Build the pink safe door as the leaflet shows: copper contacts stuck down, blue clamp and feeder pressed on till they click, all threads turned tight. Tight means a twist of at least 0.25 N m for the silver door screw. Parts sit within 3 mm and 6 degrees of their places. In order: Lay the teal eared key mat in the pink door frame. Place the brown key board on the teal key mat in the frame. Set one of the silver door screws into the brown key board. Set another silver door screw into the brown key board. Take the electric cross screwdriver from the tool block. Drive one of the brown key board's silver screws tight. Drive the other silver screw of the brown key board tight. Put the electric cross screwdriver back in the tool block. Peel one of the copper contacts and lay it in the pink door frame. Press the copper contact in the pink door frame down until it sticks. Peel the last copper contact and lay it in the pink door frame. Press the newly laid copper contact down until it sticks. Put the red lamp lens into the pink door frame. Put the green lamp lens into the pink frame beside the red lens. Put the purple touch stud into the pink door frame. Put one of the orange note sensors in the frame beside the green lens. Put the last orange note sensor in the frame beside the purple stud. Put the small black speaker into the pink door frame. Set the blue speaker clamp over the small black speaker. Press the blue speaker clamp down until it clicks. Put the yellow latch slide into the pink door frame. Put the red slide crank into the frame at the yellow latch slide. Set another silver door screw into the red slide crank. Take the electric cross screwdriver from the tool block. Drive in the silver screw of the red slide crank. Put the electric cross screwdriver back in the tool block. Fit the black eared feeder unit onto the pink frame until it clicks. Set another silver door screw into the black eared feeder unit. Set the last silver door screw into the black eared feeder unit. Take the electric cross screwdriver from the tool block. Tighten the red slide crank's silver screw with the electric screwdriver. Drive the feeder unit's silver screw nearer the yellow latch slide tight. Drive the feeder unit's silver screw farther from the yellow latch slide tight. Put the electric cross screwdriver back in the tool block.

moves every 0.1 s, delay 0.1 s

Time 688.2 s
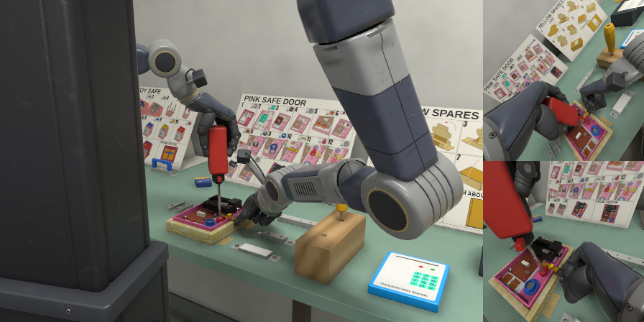C516 R499605477438574526539500592000t521544581i517548624m506544575r490540566l478539560e553550370 L488563478501600498416500445033t500478622i523433625m507426625r487426622l472415610e388516453

L499501501500489500500
L499501501500487500500
L499500501500486501500t530456481i497517494m496517494r501510497e507506500
L499500501500486501500
L499500501500486501500
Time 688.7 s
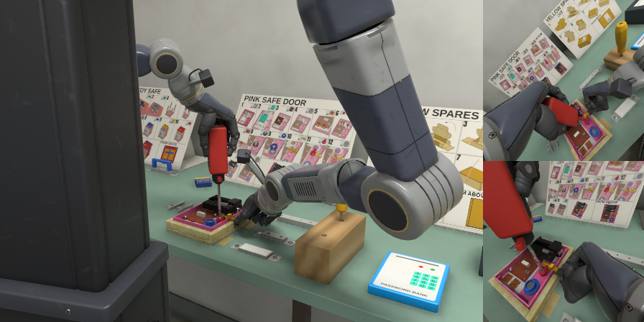C516 R499605477438574526539500592000t521544581i517548624m506544575r490540566l478539560e553550370 L489563478502600497425500434032t497478621i523435624m508426625r487427621l472415610e390519452

L498500501500486501500
L498500501500489501500
L498500501500491501500
Lt532456482i496516494m496518494
hold
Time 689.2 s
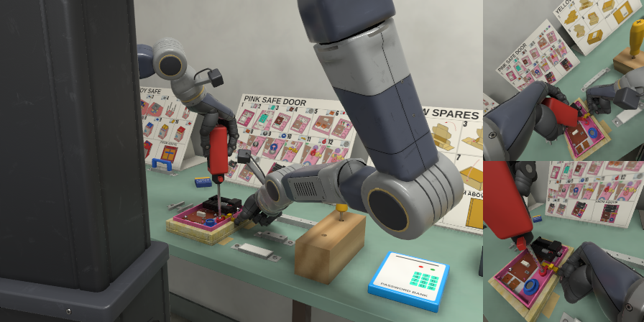C516 R499605477438574526539500592000t521544581i517548624m506544575r490540566l478539560e553550370 L489563478503600497433500426032t496478621i523435624m508426625r487427621l472415610e391521451

hold
L497500501500492502500
L497500501500488502500
L498500501501485501500
L498500501501483501500e513506502
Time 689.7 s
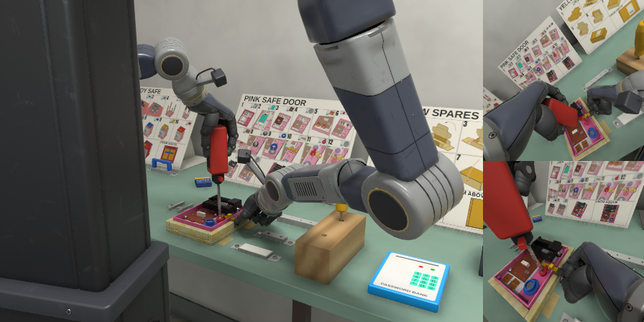C516 R499605477438574526539500592000t521544581i517548624m506544575r490540566l478539560e553550370 L489563478503600497438500421032t496478621i522435624m507426625r486427621l472415610e393523451

L498500501500482502500
L498500500500483502500
L498500500500486501500
L498500500500490501500
Li498515495m496517495
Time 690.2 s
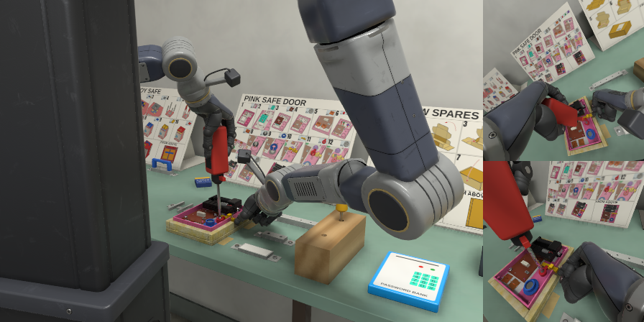C516 R499605477438574526539500592000t521544581i517548624m506544575r490540566l478539560e553550370 L489563479503600498455500411032t496478621i522435624m507426625r486427621l472416610e397525451

hold
hold
hold
L498500500500491501500
L498500500500488501500
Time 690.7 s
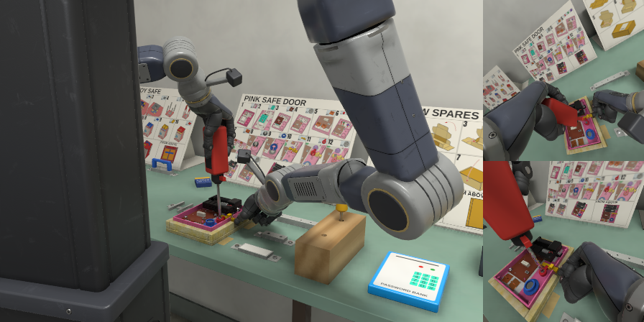C516 R499605477438574526539500592000t521544581i517548624m506544575r490540566l478539560e553550370 L489563479503600498459500409032t496478621i522435625m506426625r486427621l472416610e398525451

L498500500499485502500e515502504
L498500500499483502500
L498500500500481501500
L498500499500481501500
L498500499499482502500
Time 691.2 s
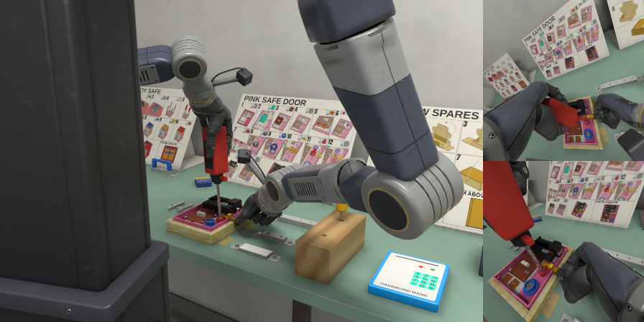C516 R499605477438574526539500592000t521544581i517548624m506544575r490540566l478539560e553550370 L489563479504600499479500402032t497478621i522434625m506426625r486427621l472416610e404528451

L498500499499482502500e520501505
L498500499500482501500
L499500499500482501500
L499500499499482501500r501508498
L499500499499482501500
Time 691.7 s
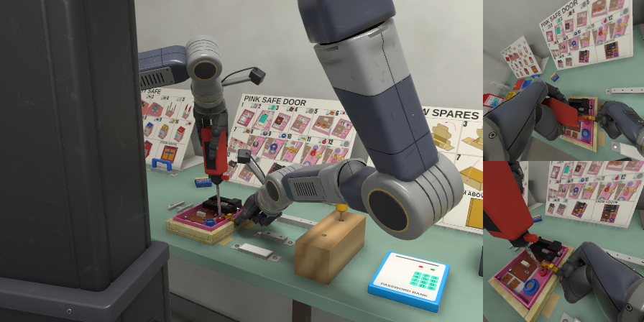C516 R499605477438574526539500592000t521544581i517548624m506544575r490540566l478539560e553550370 L489563479504600500505500400033t497478622i521434625m506426625r486428621l472416610e412529452

L499501499499483501500
L499501499499483501500
L499500499499487501500e515498503
L499501499499491501500
hold
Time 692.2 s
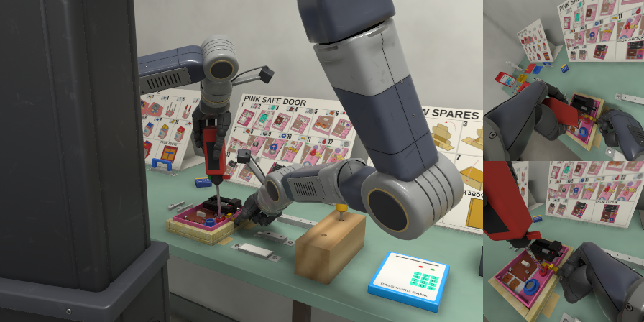C516 R499605477438574526539500592000t521544581i517548624m506544575r490540566l478539560e553550370 L489563480503600500527499404033t499478622i521433625m505426625r485428621l471416610e418529453

hold
hold
L499500499499501501500
L499500499499505501500
L500500499500509500500
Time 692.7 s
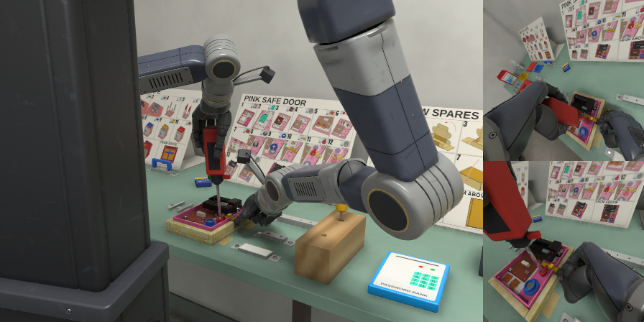C516 R499605477438574526539500592000t521544581i517548624m506544575r490540566l478539560e553550370 L489563480503600499524499403034t502479623i521432625m505426625r485430621l471416610e417529453

L500500498500512500500t527455480i498519493m499516495r502507498
L500500499500514500500
L500500499500514501500t520456480i498524492r502505499e487496501
L500500499500514501500t515458481i499527492
L500500498500514500500
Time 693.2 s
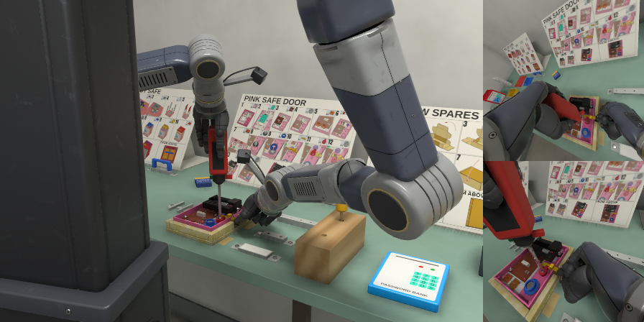C516 R499605477438574526539500592000t521544581i517548624m506544575r490540566l478539560e553550370 L489563479503600499496499400035t520477624i520426626m504427625r485436620l471416610e409528452

L500500498500514500500
L500500498500515500500t509460482i499530491r502501500l501500500e486495500
L499500498500515500500
L499499497499515500500t503462483i500532490m500514496r501497502
L500499497499515500500t499463484r500493502
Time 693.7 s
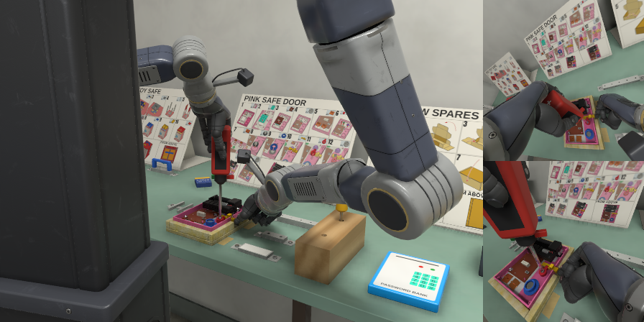C516 R499605477438574526539500592000t521544581i517548624m506544575r490540566l478539560e553550370 L488564479502600499469500405032t530474623i519424626m503429625r487442619l472416610e400526451

L500499498500514500500t496463484i500532489r500490503e488493501
L499499498499511500500
L499499498499507500500t493462484i501530490m501509497r501504499
Lt491462484i503529491r501506498
Ri500501500
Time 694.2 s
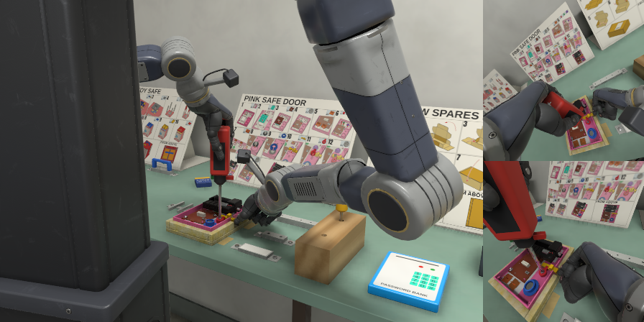C516 R499605477438574526539500592000t521544581i517548624m506544575r490540566l478539560e553550370 L488564479502600499451500413031t530475623i517426625m502432625r488437621l472416610e396524451

L500499499t489461484r501502500
hold
Ri500502501 Lt489460483r501504499
Ri500502501
Lt489460482m502510496
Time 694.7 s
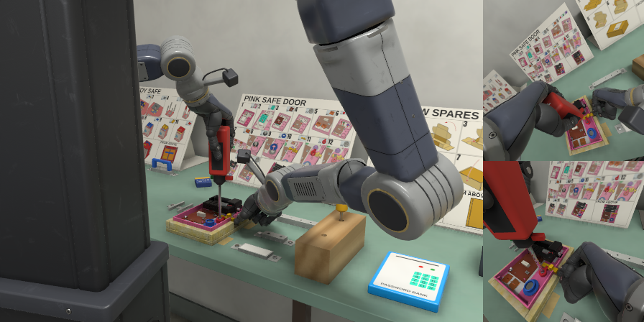C516 R499605477438574526539500592000t521544581i518546624m506544575r490540566l478539560e553550370 L488563479502600498451499413033t525477624i518426626m502431625r488435621l472416610e396524452

hold
Lt488460482
hold
L500499499500503500500t487459482
L500499499500505500500
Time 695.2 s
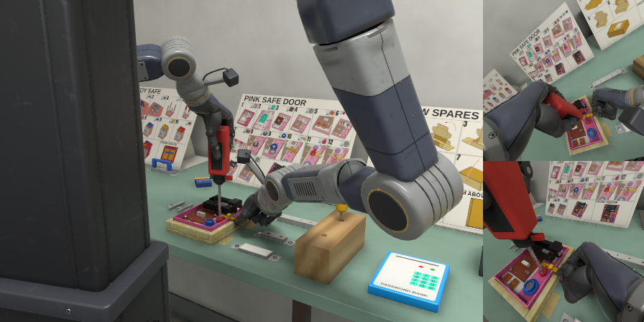C516 R499605477438574526539500592000t521544581i518548625m506544575r490540566l478539560e553550370 L488563479502600498451499413034t523477624i519426626m503430625r488434621l472416610e396524452

L499499499500507500500
L499499498500509500500
L500499498500510500500t486459482
L500498498500510499500
L499498498500510499500
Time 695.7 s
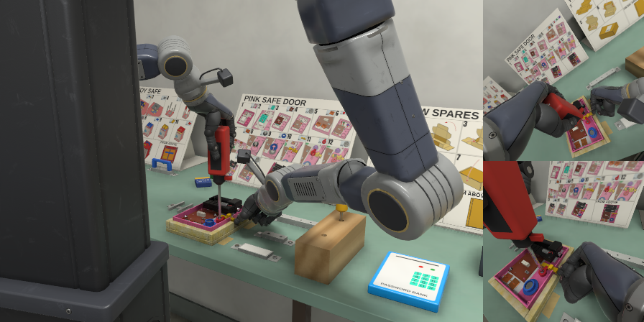C516 R499605477438574526539500592000t521544581i518548625m506544575r490540566l478539560e553550370 L488563479501600498440499420033t524477624i518426625m503430625r488435621l472416610e393522451

L500497498500510500500
L500497499500509500500e495491504
Ri499500500 L500496499500508500500
L500495498500507500500
L500495498
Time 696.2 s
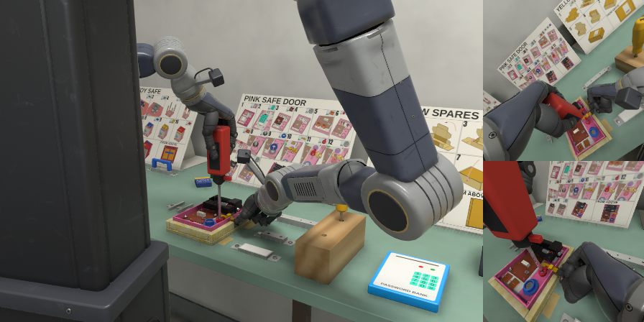C516 R499605477438574526539500592000t521544581i517548624m506544575r490540566l478539560e553550370 L488563479501600498432499427033t524477624i518426625m503430625r488435621l472416610e391520452

L500496498500504499500
Lt490459481i502528491r500508497
L500497499500502500500
hold
Lt494458482i501525492
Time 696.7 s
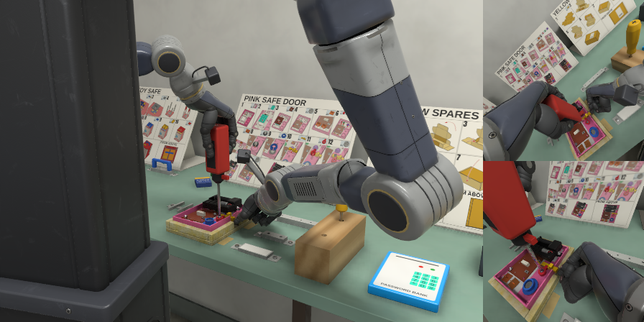C516 R499605477438574526539500592000t521544581i517548624m506544575r490540566l478539560e553550370 L488562479501600498429499430035t515479624i520428626m503429625r487431622l472416610e391519452

hold
hold
L500498498500500500500
L500498498500498500500
L500498498500496500500
L500498499500495500500
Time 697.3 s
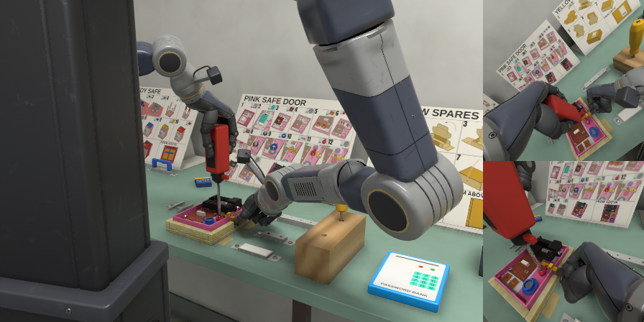C516 R499605477438574526539500592000t521544581i517548624m506544575r490540566l478539560e553550370 L488562479502600497434499425035t513479624i521429626m503429625r487430622l472416610e391520452

L500498499500494500500
L500499499500494500500
L500499498500494500500
L500498499500494500500t500457483i499522493r501510497
L500498499500496500500
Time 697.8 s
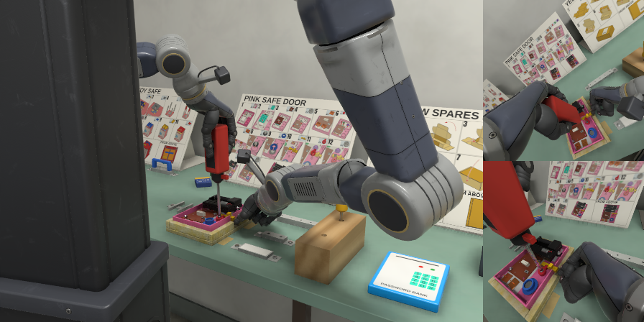C516 R499605477438574526539500592000t521544581i517548624m506544575r490540566l478539560e553550370 L488562479502600498443499418035t509480624i522430625m504428625r487429622l472416610e394522452

L500498499500498501500
L500498499500499501500t504457483i499521493
hold
Lt506457483m500512496r501511496
hold
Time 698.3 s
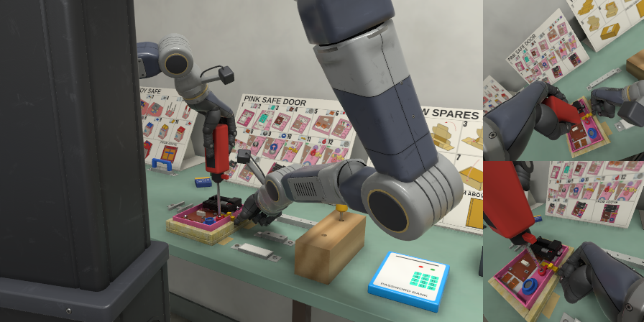C516 R499605477438574526539500592000t521544581i517548624m506544575r490540566l478539560e553550370 L489562479502600498445499417035t509480624i522431625m504428625r488428622l472416610e395523452

hold
L499498499500498500500t506456483r500509497
L499498499500496500500
L500499498500495500500t507456483
L500499498500494500500e505500502
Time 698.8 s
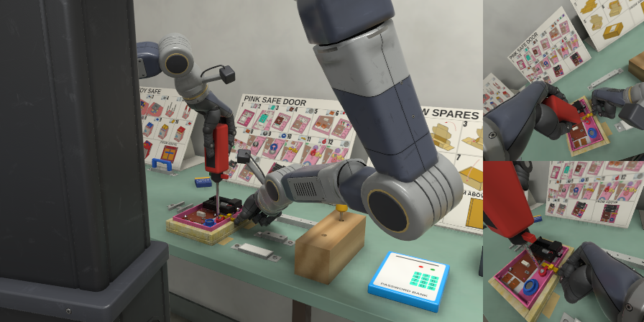C516 R499605477438574526539500592000t521544581i517548624m506544575r490540566l478539560e553550370 L488562479502600497449499414035t510480624i522430625m504428625r487429621l472416610e396523452

L500499499500493500500
L500498499501493500500t507456482m500512497r501508498
L500499499500494501500
L500498499500494501500
L500499499500493500500t507456482i498522493
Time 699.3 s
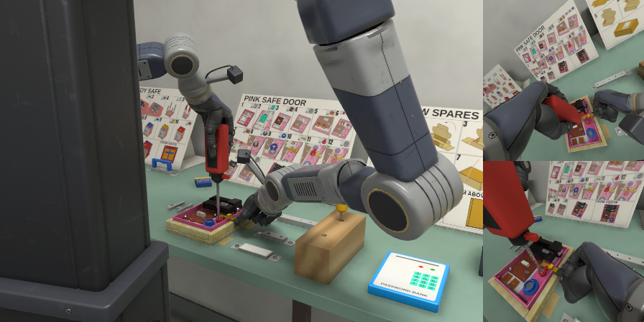C516 R499605477438574526539500592000t521544581i517548624m506544575r490540566l478539560e553550370 L489562479502600498461499408035t512480624i522430625m504429625r487430621l472416610e399524452

L500498499501494500500
L500498499500495500500
L500499499500497500500
hold
hold
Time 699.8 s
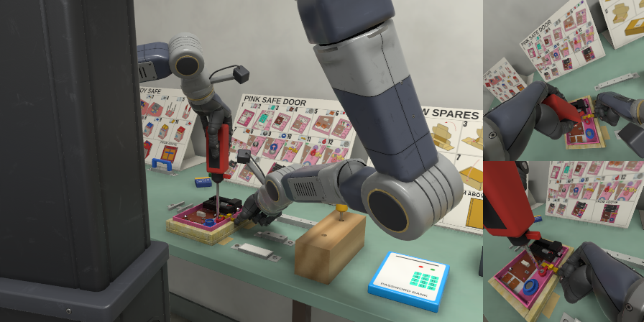C516 R499605477438574526539500592000t521544581i517548624m506544575r490540566l478539560e553550370 L489562479502600498467499406035t514480624i520429626m503429625r487430621l472416610e401525452

L499498499
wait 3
L500497499500501500500
L500495499500502500500
L500492499500505500500
L499490498500509500500
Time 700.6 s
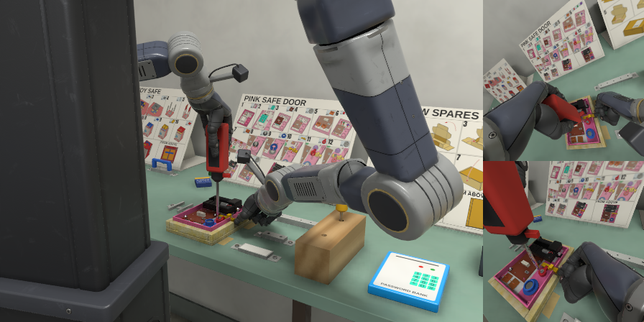C516 R499605477438574526539500592000t521544581i517548624m506544575r490540566l478539560e553550370 L489561479502600498463499407035t515480624i520429626m503429625r487430621l472416610e400524453

L499489498500514500500e488489503
L499488498500516500500e486487503
L499491499500513500500e490490502
L500494499500508500500e494495501
Le497498501
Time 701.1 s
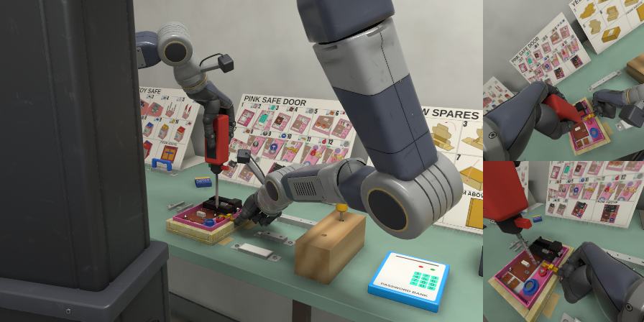C516 R499605477438574526539500592000t521544581i517548624m506544575r490540566l478539560e553550370 L488557479501600497443498418035t515480624i520429626m503429625r487430621l472416610e395520454

L500498499501501500500
hold
hold
L499498498500504499500
L500499498500509499500
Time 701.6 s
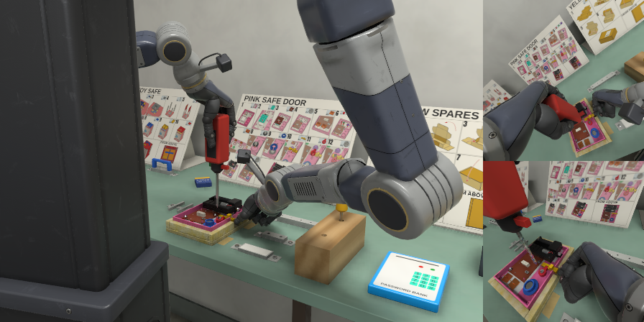C516 R499605477438574526539500592000t521544581i517548624m506544575r490540566l478539560e553550370 L488557479502600498440499420035t515480624i520429626m503429625r487430621l472416610e394520453

L500500499500514499500t506456482i500524492r500507498
L499500499500517500500
L499500498500518500500e489490501
L500500498500518499500
L499499499500518499500
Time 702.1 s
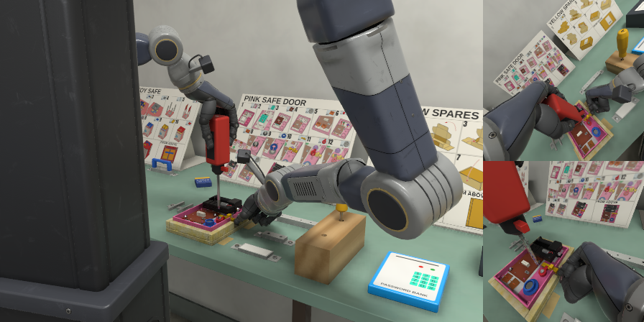C516 R499605477438574526539500592000t521544581i517548624m506544575r490540566l478539560e553550370 L488557478502600497417500444035t517479624i520429626m503429625r487432620l472416610e389516453

L499500498500518499500t502457482
L499500498500518500500
L499500498500518500500e499491505
L500499499500518499500
L499500499500518500500
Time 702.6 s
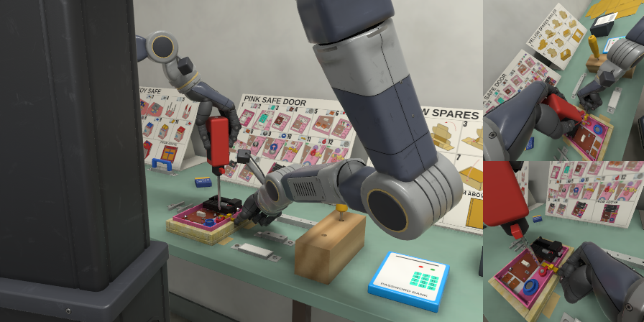C516 R499605477438574526539500592000t521544581i517548624m506544575r490540566l478539560e553550370 L488558478501600496404500472035t517479624i520429626m503429625r487432620l472416610e387512454

L499499498500518500500
L499499498500518500500
L499499499501518499500t501457482e507497505
L499500499501518499500
L499500499500518500500
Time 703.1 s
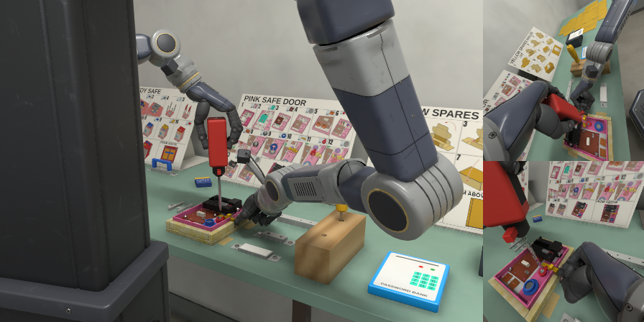C516 R499605477438574526539500592000t521544581i517548624m506544575r490540566l478539560e553550370 L487559478501600496400501510035t516479624i520429626m503429625r487432620l472416610e389511456

L499500498500518500500
L499500498500519500500
L499500499500518500500
L499500500501518500500e514495508
L499500499501518500500
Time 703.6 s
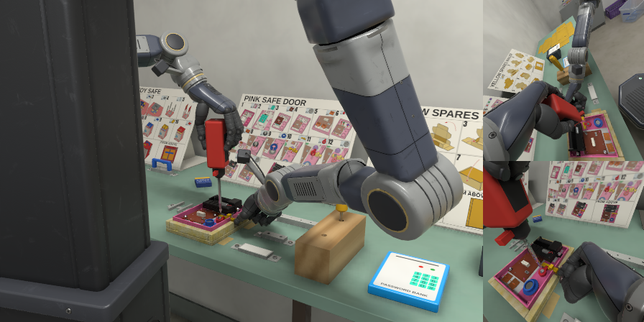C516 R499605477438574526539500592000t521544581i517548624m506544575r490540566l478539560e553550370 L487560478500600497410501543035t516479624i520429626m503429625r487432620l472416610e396511459

L499500499500518500500
L499500499500518500500t501457482
L499500499500518501500
L499499499500518501500
L499499500501518500500e518492508
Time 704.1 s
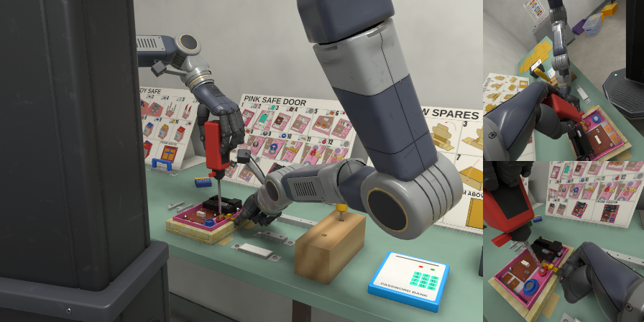C516 R499605477438574526539500592000t521544581i517548624m506544575r490540566l478539560e553550370 L486560478498600497430501571035t515479624i520429626m503429625r487431620l472416610e405509463

L499500500501517500500
L499500499500512500500
L500499499500507500500
hold
L499498498500501500500
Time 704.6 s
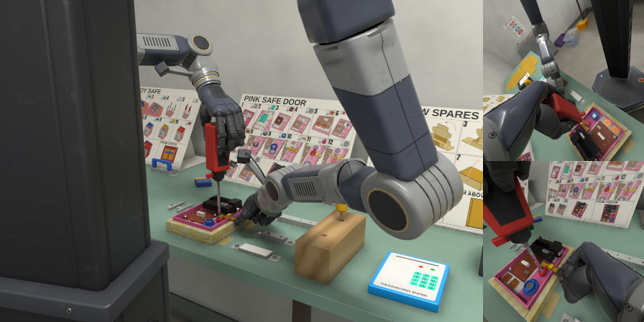C516 R499605477438574526539500592000t521544581i517548624m506544575r490540566l478539560e553550370 L486561479498600497442501582035t514479624i521429626m503428626r487432620l472416610e410507465

hold
hold
L500499499
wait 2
L501500500
L501502500m501513495
L501502500
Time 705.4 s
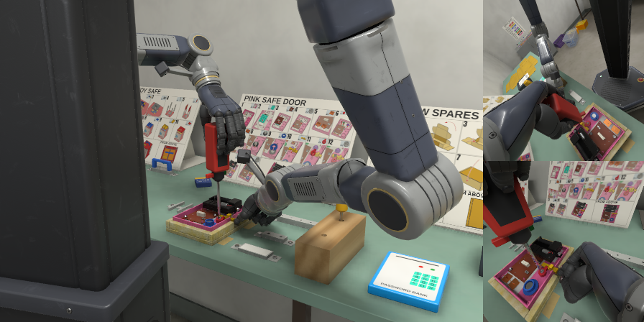C516 R499605477438574526539500592000t521544581i517548624m506544575r490540566l478539560e553550370 L487562479498600497442501582035t514479624i521429626m503428626r487432620l472416610e411507465

L501501500
L500500500
L498499499
hold
L499499498
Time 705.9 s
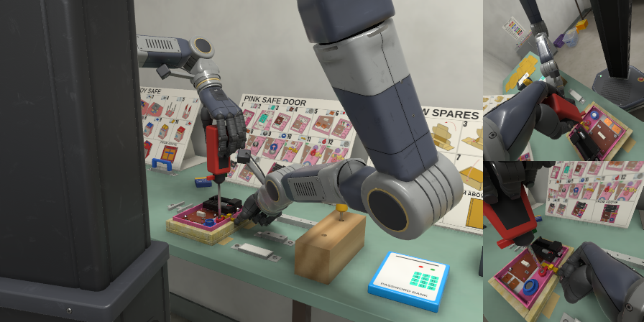C516 R499605477438574526539500592000t521544581i517548624m506544575r490540566l478539560e553550370 L486562479498600497443501582035t514479624i521429626m504428626r487432620l472416610e411508465

L500500498
L500500498t505457482
L501500498
L501500499
L500500500
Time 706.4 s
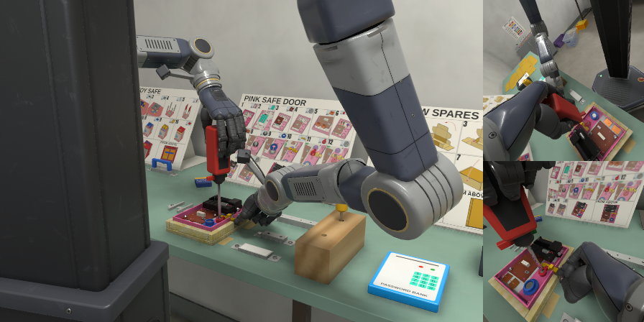C516 R499605477438574526539500592000t521544581i517548624m506544575r490540566l478539560e553550370 L487562479498600497442501582035t514479624i521429626m504428626r487432620l472416610e411508465

L499501500
hold
L499501499500499500500
L499502499500491500500e491501498
L499502499500482500500
L499501498500477500500
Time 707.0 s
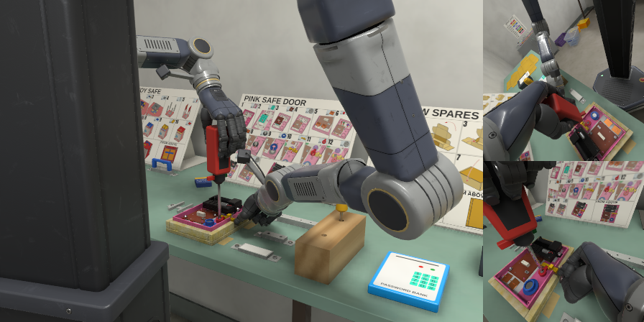C516 R499605477438574526539500592000t521544581i517548624m506544575r490540566l478539560e553550370 L487563479498600497432501573035t515479624i521429626m504428626r487433620l472416610e407508464

L500502498500476500500
L500502499500477500500e480507491
L500502499500477500500r501504500
L500502498500477500500
L500502498500477500500e482504491
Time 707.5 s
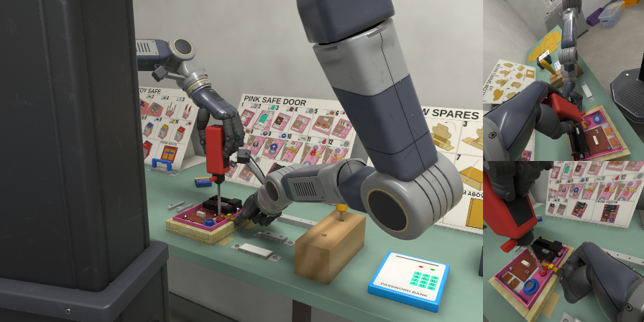C516 R499605477438574526539500592000t521544581i517548624m506544575r490540566l478539560e553550370 L487563479499600496407501538035t515479624i521429626m504428625r487432620l472416610e396512459

L500502499500477500500r501506499
L500501499500477500500
L500501498500478500500
L500501498500482500500e490500494
L500501498500490500500
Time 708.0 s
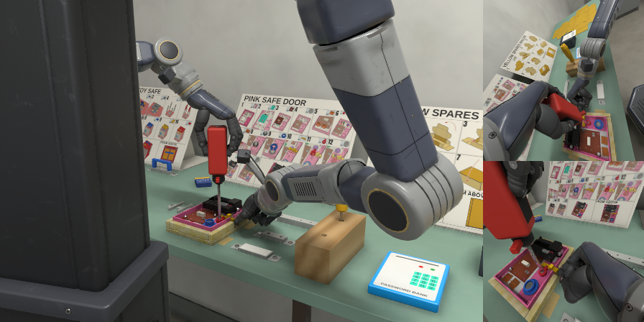C516 R499605477438574526539500592000t521544581i517548624m506544575r490540566l478539560e553550370 L487563479501600496400501501035t516479624i521428626m504429625r487434621l472416610e389513455

L500501499500496500500
hold
hold
L500502498500493500500
L500502498500486500500
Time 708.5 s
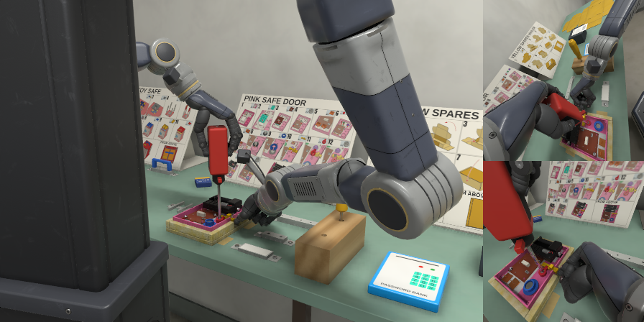C516 R499605477438574526539500592000t521544581i517548624m506544575r490540566l478539560e553550370 L488563479502600496401502490035t517479624i521428626m504429625r487434621l472416610e388513454

L500501498500483500500e495500498
L500502499500482500500
L500502499500481500500t500458482i499526491r501505499
L500502499500481500500
L500502499500482500500
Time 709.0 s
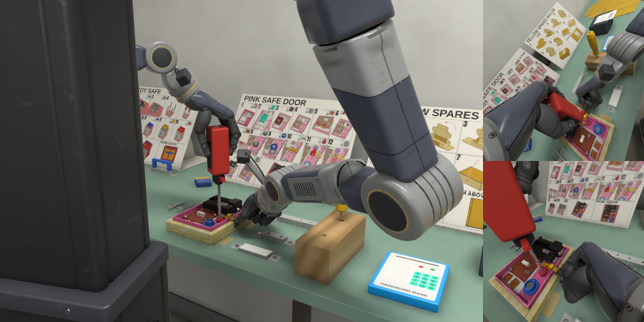C516 R499605477438574526539500592000t521544581i517548624m506544575r490540566l478539560e553550370 L488563479503600497408502460035t517479624i520428626m503429625r487434621l472416610e386515452

L500501499500483500500
L500501499500490500500e504504499
Lt498458482r501505499
L500502498500500500500
hold
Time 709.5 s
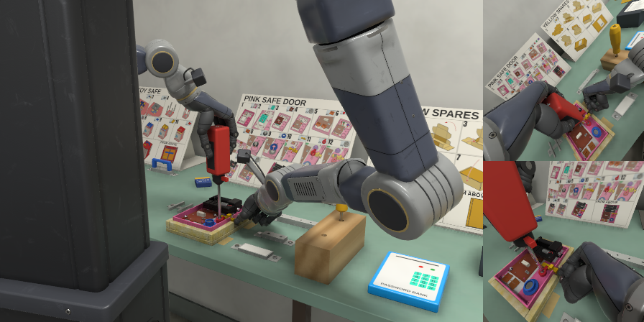C516 R499605477438574526539500592000t521544581i517548624m506544575r490540566l478539560e553550370 L488563479504600498418502443035t517478624i519428626m503429625r487434621l472416610e387518451

hold
L501501499500500501500
L501501500500498501500t497458482r502506499
L501502500500497500500
L501501499500495500500
